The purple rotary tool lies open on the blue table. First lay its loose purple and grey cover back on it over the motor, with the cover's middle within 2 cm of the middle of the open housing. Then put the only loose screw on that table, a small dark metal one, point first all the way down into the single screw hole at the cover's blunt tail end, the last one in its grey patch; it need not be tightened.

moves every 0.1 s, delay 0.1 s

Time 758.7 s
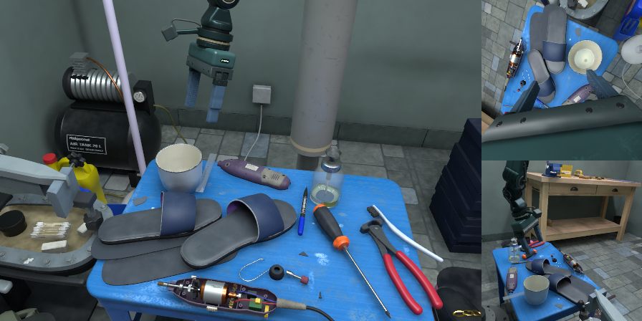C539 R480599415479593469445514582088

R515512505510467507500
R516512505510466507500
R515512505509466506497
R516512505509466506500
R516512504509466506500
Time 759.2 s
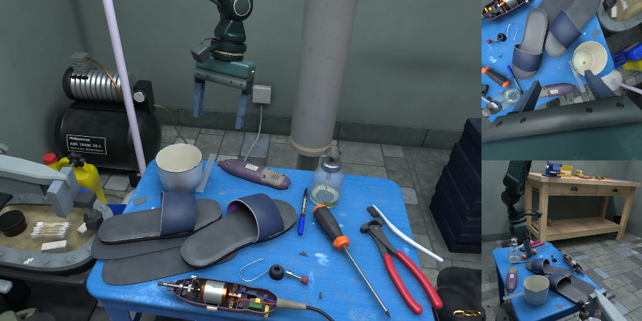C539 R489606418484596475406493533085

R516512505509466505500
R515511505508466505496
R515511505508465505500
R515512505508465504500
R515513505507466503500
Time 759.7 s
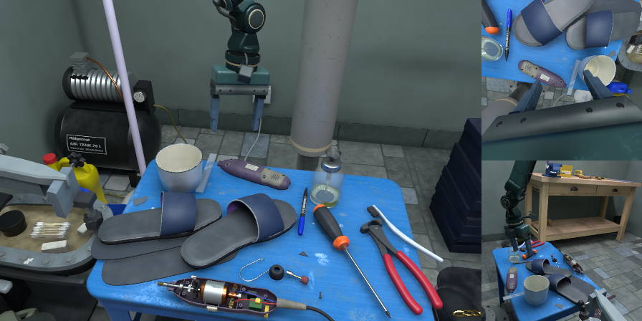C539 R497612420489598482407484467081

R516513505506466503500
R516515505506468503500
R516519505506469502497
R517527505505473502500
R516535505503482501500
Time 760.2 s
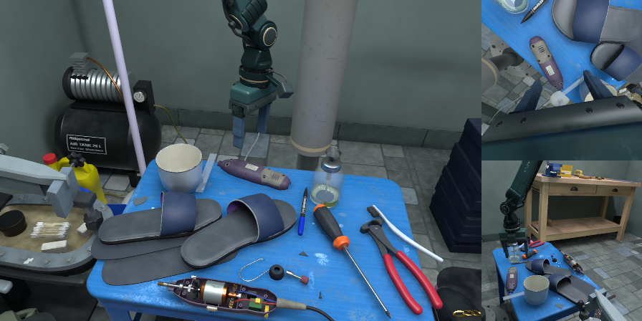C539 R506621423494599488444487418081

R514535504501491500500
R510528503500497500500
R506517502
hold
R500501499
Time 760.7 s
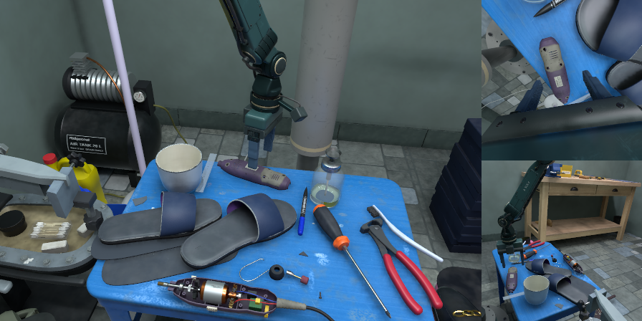C539 R512636425495599489455488411078

hold
R500500500
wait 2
R500501501500500500496
R500509504
R500518506
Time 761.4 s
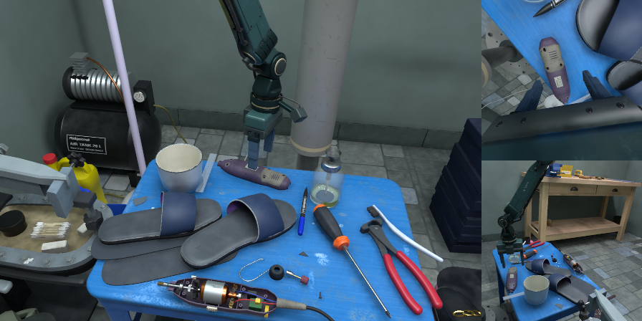C539 R512636425494599489455488412078

R500523507
R500525506500500500496
R500523503
R499518501500500500496
R499511500
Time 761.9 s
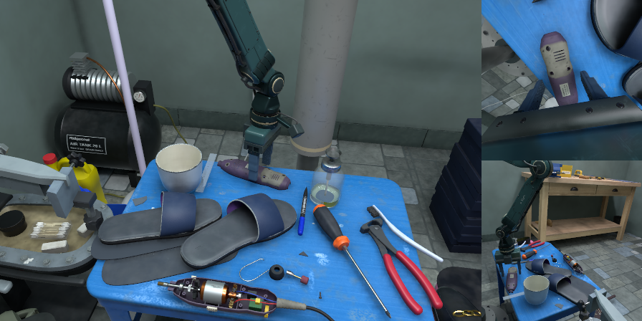C539 R512649427495599489455488412066

R500505500500500500496
hold
R500500500500500500496
hold
R500500500500500500496
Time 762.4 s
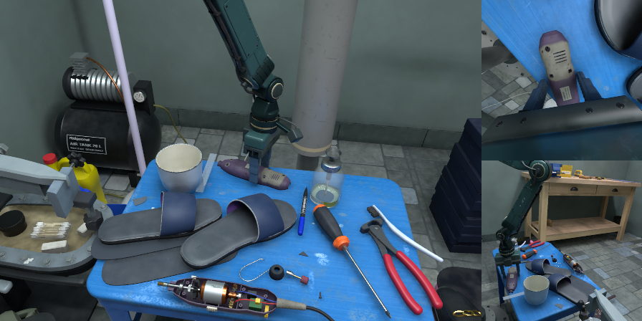C539 R512651427495599489455488412058

hold
R500500500500500500496
hold
R500500500500500500496
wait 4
R500489499
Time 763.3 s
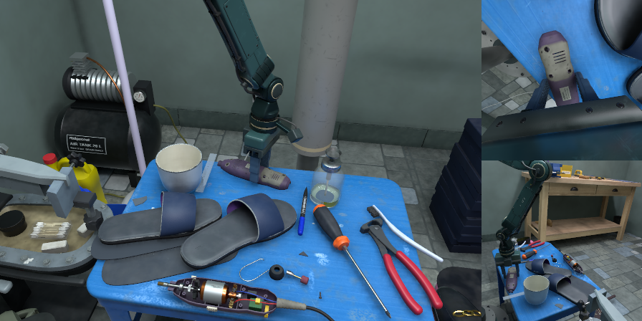C539 R512651427495599489455488412052

R500476498
R499466497
R499462496
R498461490
R497462484499498500500
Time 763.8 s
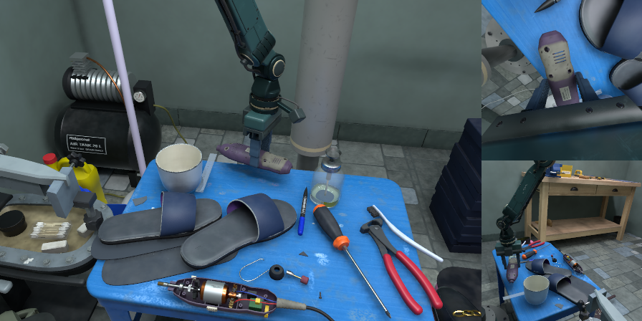C539 R511635426495599489455488412052

R495470473498496500500
R493479463497494500500
R491488455496492501500
R491495452496492501500
R492498451496492501500
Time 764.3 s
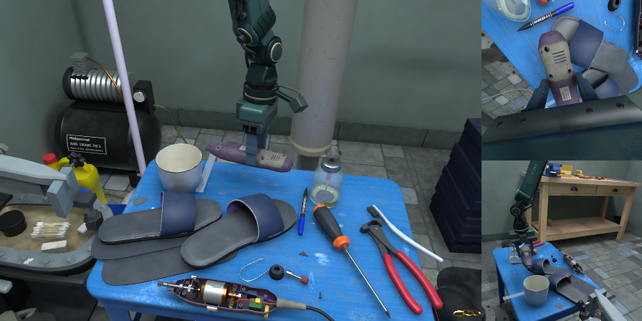C539 R507623407495599484464483408052

R491499450495492501500
R491499451495492501500
R491499455496492501500
R493499465497494501500
R495499475498496501500
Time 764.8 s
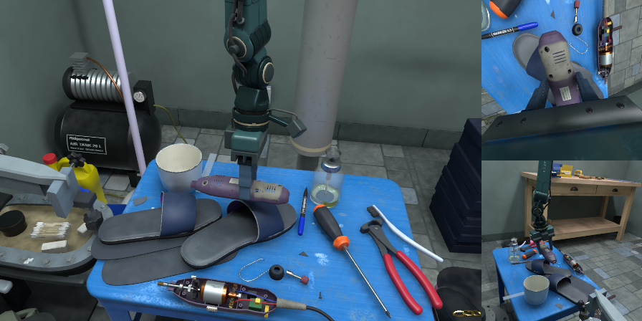C539 R502622381496597476479475405052

R498499487
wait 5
R500500500
hold
hold
R498503490501500499500
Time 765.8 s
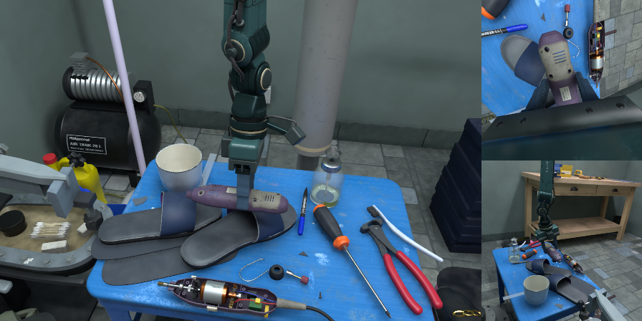C539 R502622377496597475481474405052

R496507479502500499500
R494511469504500499500
R493512464505500500500
R493513461505501500500
R493513461504501499500
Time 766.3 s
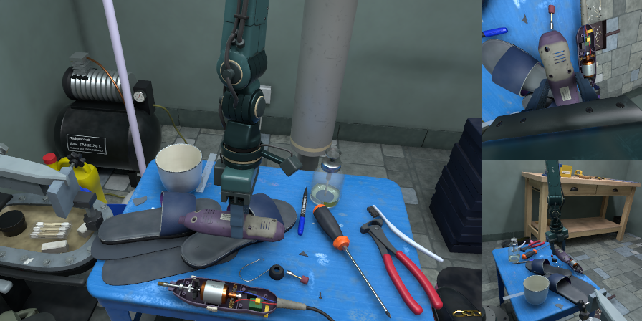C539 R499627363498598481481481404052

R493514463504500499500
R494515466504500499500
R495518474
R496519482501500500500
R498520489
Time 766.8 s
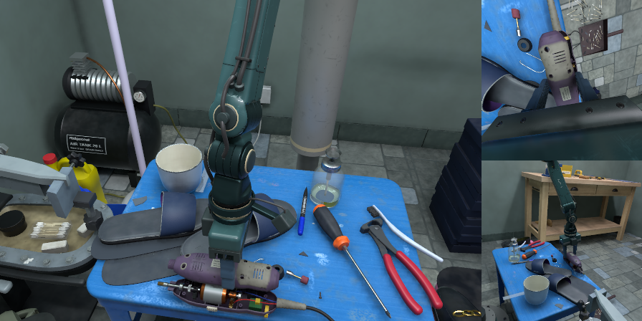C539 R495636346499599488479488403052

R499518493
R500514497
R500509498
R500505500
hold
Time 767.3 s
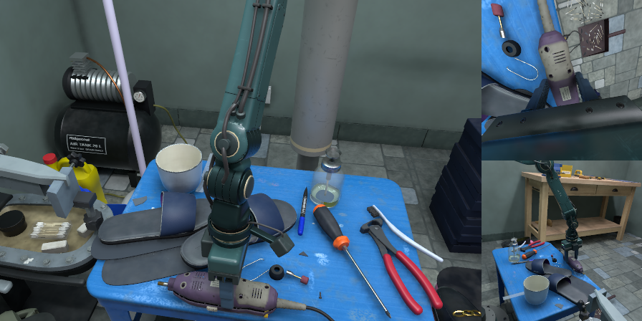C539 R495644343499599488480488403052

R500501501
hold
hold
R500501501500501500510
R500501501500501500506
hold
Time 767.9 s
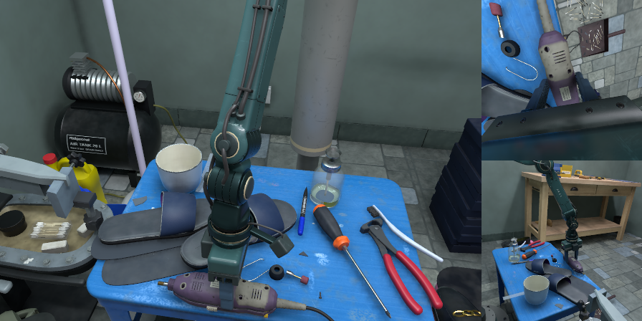C539 R495644343499599487479488403052

hold
hold
hold
hold
hold
R500498500500500500511
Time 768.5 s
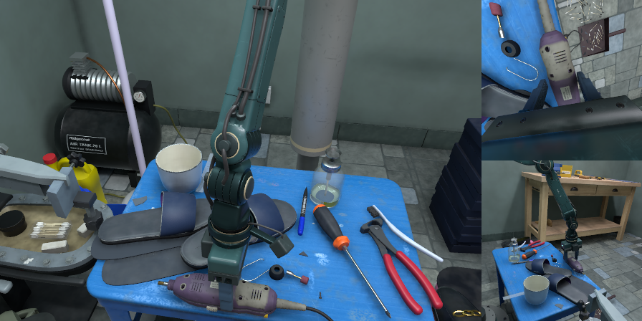C539 R495644343499599488479488403058

R501494502
R501489505500500500513
R502482508
R503477512
R506474514
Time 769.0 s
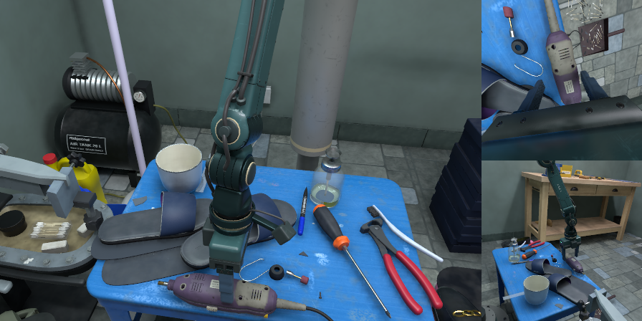C539 R496638346499599488479488403071

R508476515
R509481512
R507487509
R503494505
hold
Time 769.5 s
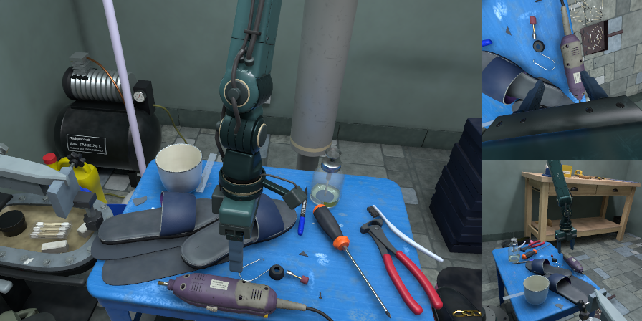C539 R500628352499599488479488403071

hold
R500500500
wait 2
R508501499500508499497
R517503499500518498490
R526505499500527497500
R532506499499533496483
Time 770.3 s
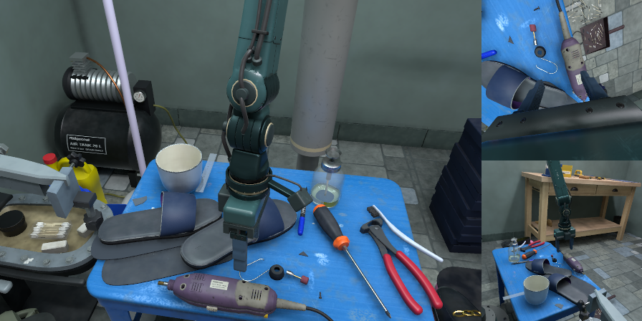C539 R504629352499599488462488408071

R535506499499536496500
R536506498499537496493
R536506498499537495500
R535506498499537495494
R533507498499536495500
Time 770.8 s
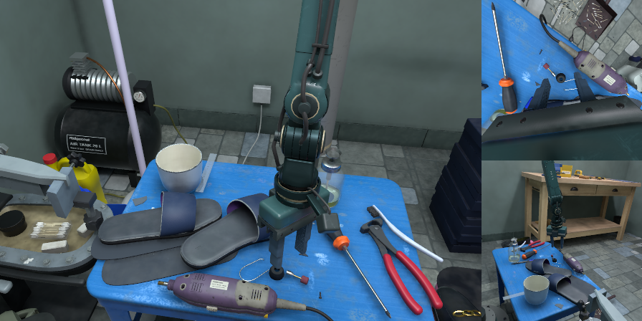C539 R524632351498599487412492454041

R530510497499534496497
R523516493499532496500
R514521490499527496500
R506522490499520497500
R500519491499513498500
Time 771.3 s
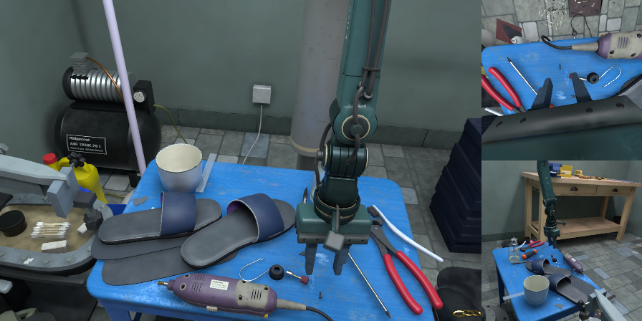C539 R536639348498599487400498506038

R498511495500506499500
R499503498
hold
hold
R500500500
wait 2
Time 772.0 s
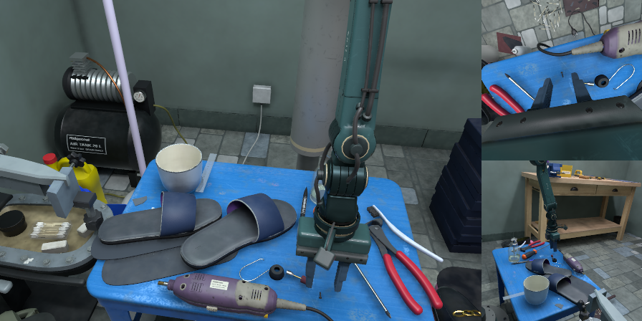C539 R535644346498599487402500517038

R500506497500500500488
R499512494500500500480
R499513494
R499510495
R500509497
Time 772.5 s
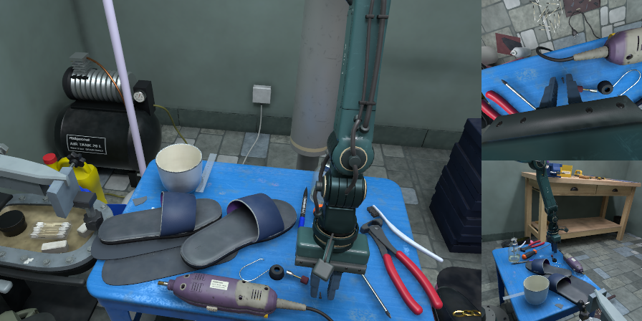C539 R535649343498599487402500517018

R500508499
R500506500
R500504500
hold
hold
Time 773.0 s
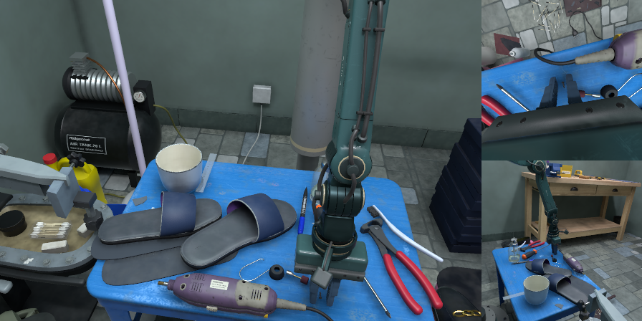C539 R535652343498599487402500517018

hold
R500501500500500500489
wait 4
R500501500500500500497
hold
hold
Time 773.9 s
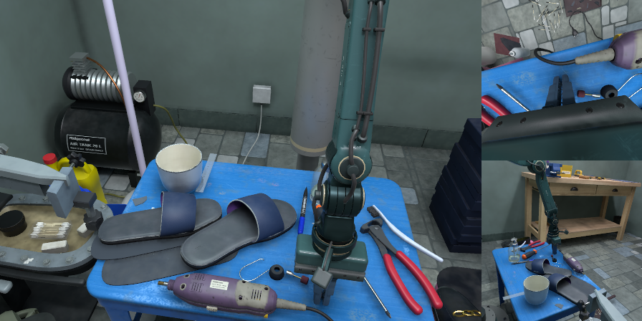C539 R535652343498599487402500517004

R500501500500500500509
hold
hold
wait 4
R499489503500496500500
R498476505500493500500
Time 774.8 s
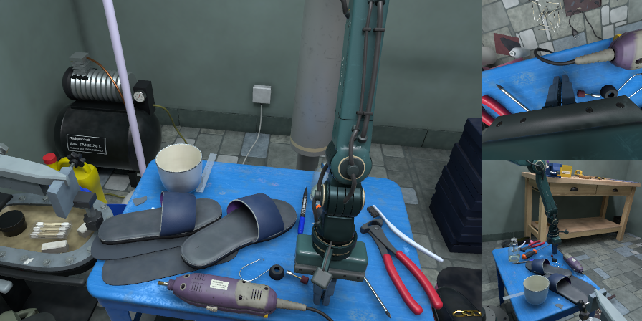C539 R535652343498599487402500517005

R496465506500490500500
R494462510501485500500
R491465517502475500500
R488473524503465501500
R487484526502461500500
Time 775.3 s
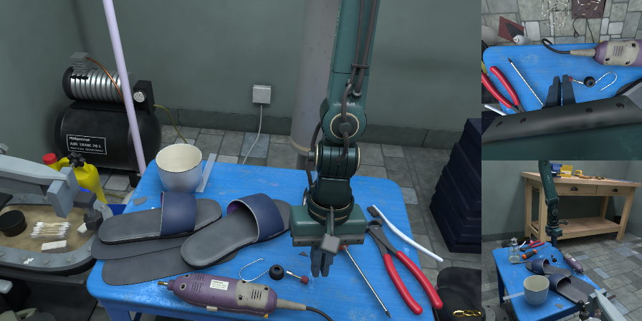C539 R532635348501599487400500490005

R487494527501460499500
R487501526500460499500
R487506526500459499500
R488513524499463499500
R492522518499471499500
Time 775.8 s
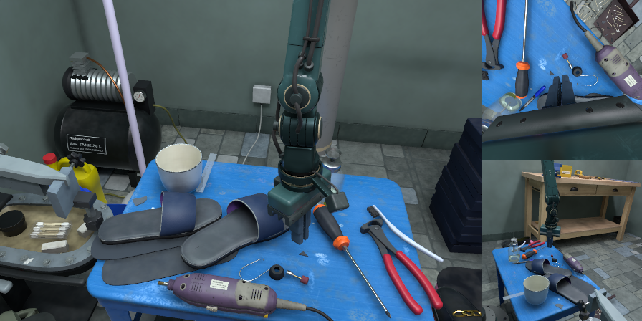C539 R525631362509599493434501425005

R495529510499480500500
R498532505499489500500
R500530502500495500500
R500526500500497500500
R500519500499497500500
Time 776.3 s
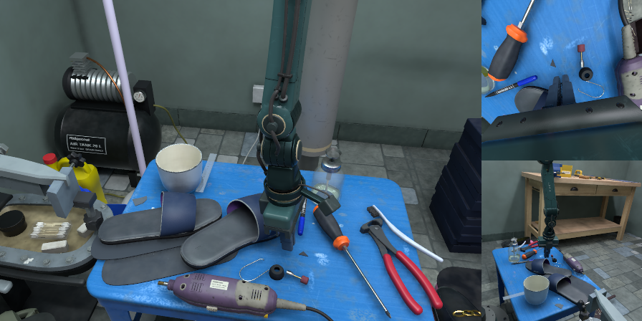C539 R523646368513599495462501408005

R500511500
R500504499500500500500
hold
hold
R500500500
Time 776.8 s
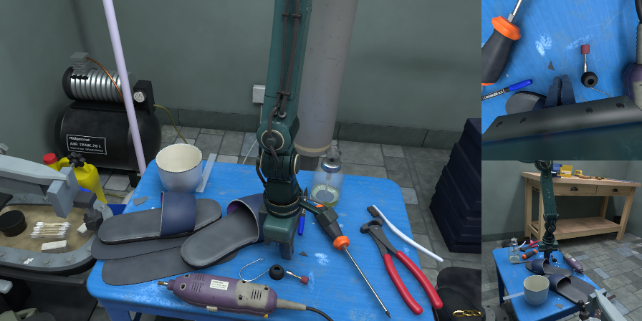C539 R523652368513599495464500407005

hold
hold
hold
R500500500500500500510
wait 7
R500497500500501500500
R500488500501503501500
